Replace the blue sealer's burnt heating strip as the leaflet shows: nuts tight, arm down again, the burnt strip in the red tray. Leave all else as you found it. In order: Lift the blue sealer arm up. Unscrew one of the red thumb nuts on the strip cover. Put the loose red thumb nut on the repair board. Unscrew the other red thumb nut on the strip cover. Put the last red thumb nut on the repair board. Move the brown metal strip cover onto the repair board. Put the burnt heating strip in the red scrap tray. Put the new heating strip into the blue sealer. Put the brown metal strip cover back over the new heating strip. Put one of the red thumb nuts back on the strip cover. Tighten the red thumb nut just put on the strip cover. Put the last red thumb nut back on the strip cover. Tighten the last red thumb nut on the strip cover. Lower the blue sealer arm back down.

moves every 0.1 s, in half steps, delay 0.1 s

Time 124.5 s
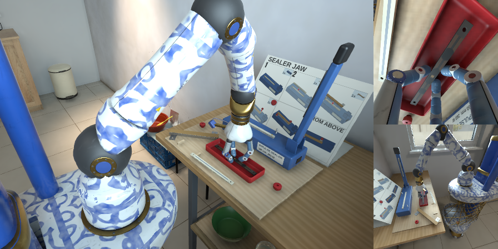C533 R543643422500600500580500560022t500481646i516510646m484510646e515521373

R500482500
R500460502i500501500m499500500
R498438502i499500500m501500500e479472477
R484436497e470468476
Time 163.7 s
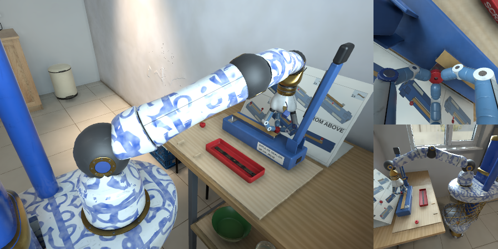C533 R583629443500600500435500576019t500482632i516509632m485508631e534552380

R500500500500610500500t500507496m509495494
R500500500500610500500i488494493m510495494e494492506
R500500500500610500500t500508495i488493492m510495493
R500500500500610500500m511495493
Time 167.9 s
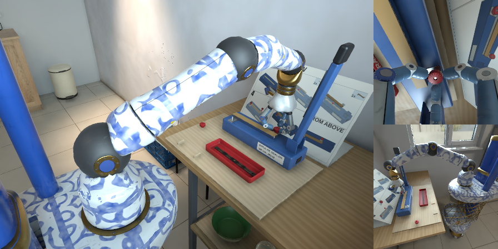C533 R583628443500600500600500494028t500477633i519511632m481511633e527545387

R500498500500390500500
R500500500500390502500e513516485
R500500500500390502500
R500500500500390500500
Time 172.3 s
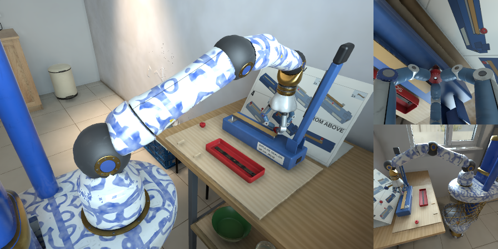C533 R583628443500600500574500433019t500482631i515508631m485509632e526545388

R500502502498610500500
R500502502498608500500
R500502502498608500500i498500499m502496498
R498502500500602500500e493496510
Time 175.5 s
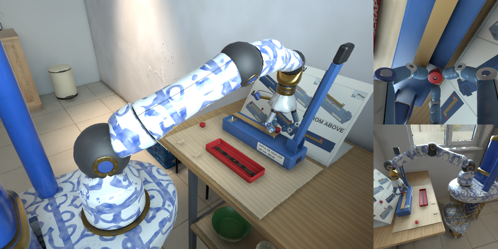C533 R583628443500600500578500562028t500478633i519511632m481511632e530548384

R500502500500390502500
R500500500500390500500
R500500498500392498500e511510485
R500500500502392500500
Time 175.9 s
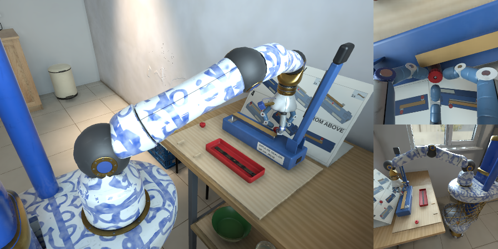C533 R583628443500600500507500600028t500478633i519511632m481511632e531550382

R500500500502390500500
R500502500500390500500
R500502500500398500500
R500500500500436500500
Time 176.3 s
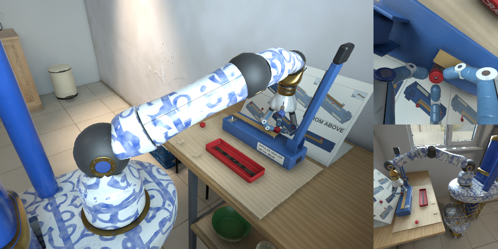C533 R583629443500600500431500573028t500478633i519511632m481511632e534552380

hold
hold
R500500500500500500500
hold
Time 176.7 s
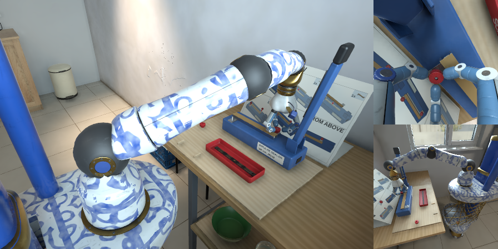C533 R583629443500600500414500550028t500478633i519511632m481511632e534553380

hold
Rt500503500i498499500m502499500
Rt500505500i496498500m504498500
Rt500505500i496498500
Rt500504500i496498500m504498500
Rt500500499i498499498m502499499
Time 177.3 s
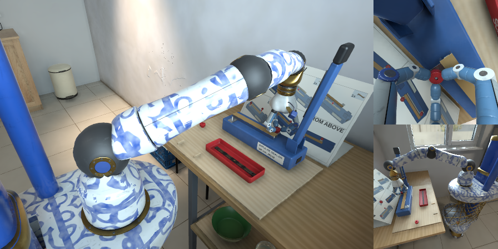C533 R583629443500600500414500550020t500482633i516509633m484509633e534553380

Rt500502497i494497495m505497496
Rt500504496i492496494m507496495
Rt500501499i497498499m502499499
Ri497498499m502499499
hold
R502500500500508500500
R500500500500546500500
R500500500500588500500e496494502
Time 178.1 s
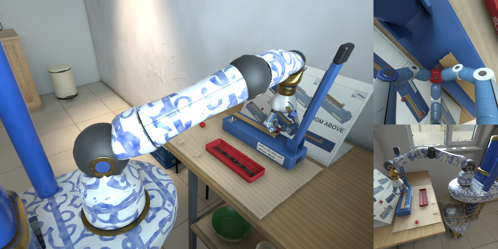C533 R583629443500600500417500556019t500482631i516509632m485509631e534553380

R500500500500606500500
R500500500500610500500
R500502500498610500500
R500502500498610500500
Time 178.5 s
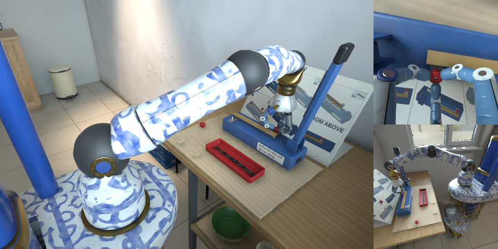C533 R583629443500600500481500598019t500482631i516508632m485509631e532551381

R500500500500612500500e496492506
R500500500500610500500
R500502500500610500500
R500502500500610500500m501498499
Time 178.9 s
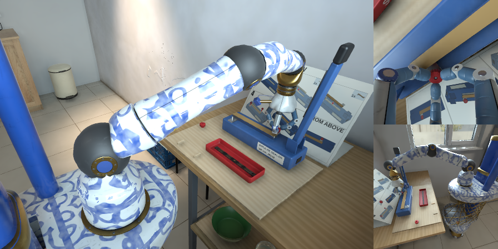C533 R583629443500600500560500580019t500482632i516508632m485508631e531549383

R500500500500610500500
R500500500500610500500
R500500500500608500500e493494510
R500502500500608500500
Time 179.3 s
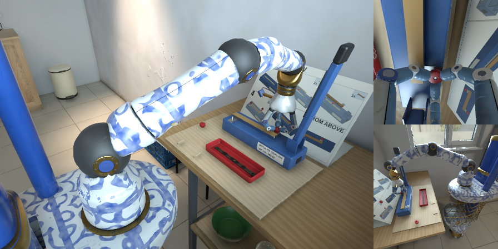C533 R583628443500600500600500509019t500482632i515508632m485508631e528546386

R498502500498610500500t500503499i496499498m503498499
R498502502498610500500
R500502502500610500500
R500502500500610500500e493496508
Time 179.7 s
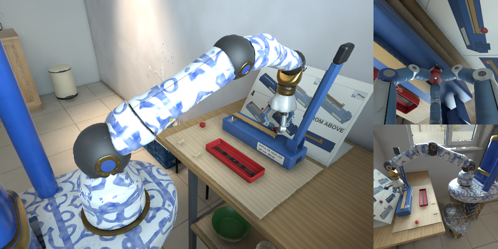C533 R583628443500600500574500433019t500482632i515509632m484508632e526545389

R500502500500608500500
R500502500500608500500
R500502500498610500500
R500502500498604500500
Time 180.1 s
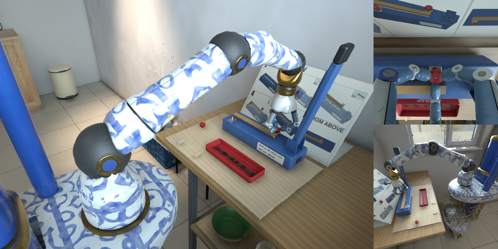C533 R583628443500600500501500400019t500482632i515509632m484508632e524544391

R500502500500564500500
R500502500500522500500
Rt500502500i497497498
hold
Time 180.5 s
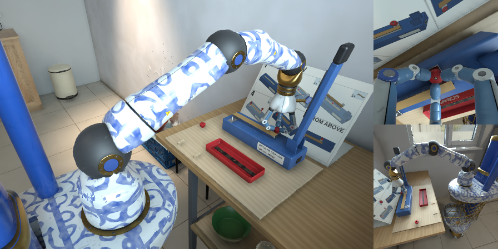C533 R583628443499600500462500407019t500482632i515509632m484508632e522543394

Ri498498499
Rt500501500i499499500m501499500
Rt500499500i500501500m499500500
R500502500t500498500i501501500m499501500
Rt500497500i502501500m498501500
Rt500497500i503502500m497502500
hold
Ri502501500
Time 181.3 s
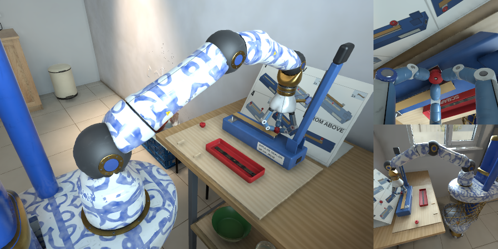C533 R583629443499600500463500407024t500479632i517510632m483509632e522543394

R500498500500492500500t500499500
R500498500500454500500i501500501m499501501
R500498500500414500500t500499501e511502483
R500498500502394500500
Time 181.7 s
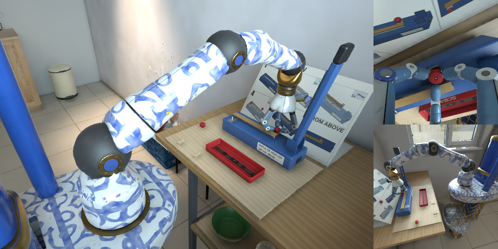C533 R583629443500600500477500403027t500478632i519511632m481510632e523544393

R500500500502390500500
R500500500500390500500
R500498500500390500500
R500498498502390500500
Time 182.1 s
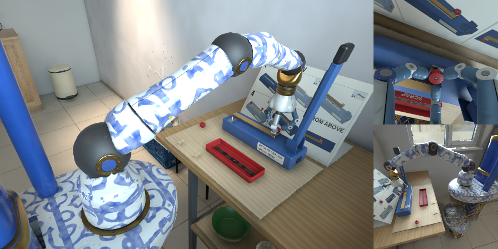C533 R583628443500600500555500416028t500477633i519511633m481511633e525544390

R500498500502392500500e513508481
R500500500500390500500
R500500500500390500500
R500500500500390500500
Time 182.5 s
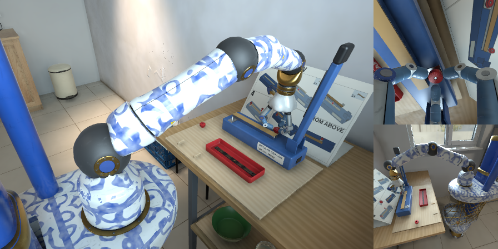C533 R583628443500600500599500484028t500478633i519511633m481511633e528546387

R500500500500390500500
R502500500500390500500
R500500500500390500500e513514485
R500500500500390500500
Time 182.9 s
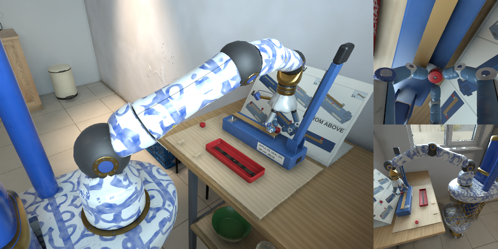C533 R583628443500600500578500562028t500478633i519511633m481511633e529547384

R500500498500390500500
R500500500500392500500
R500502500500392502500
R500502500500390502500
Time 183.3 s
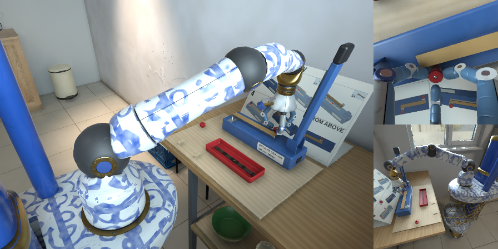C533 R583628443500600500507500600028t500478633i519511633m481511633e532550382

R500500500502390500500
R500500500502390500500e509512487
R500500500500398498500
R500500500500438498500
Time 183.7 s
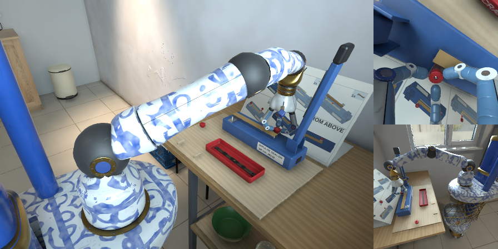C533 R583629443499600500431500572028t500478633i519511633m481511633e534553380

R500500500500478500500
hold
hold
Rt500503500i497499500m502499500
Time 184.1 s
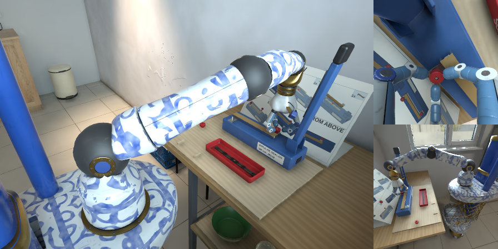C533 R583629443500600500413500550028t500478633i519511633m481511633e534553379

Rt500505500i495497500m504498500
Rt500505500m504498500
Rt500504500i500500499m504498500
R500500500t500501498i496498497m503499498
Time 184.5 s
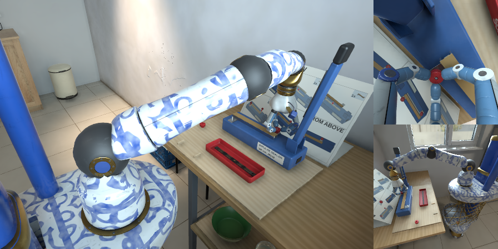C533 R583629443500600500414500550021t500482633i517510633m484509633e534553379

Ri495497496m503498497
Rt500502498i493496497m504497497
Rm504498498
R500500500500508500500i495497498
R500502500500546500500
R500502500500586500500e496494504
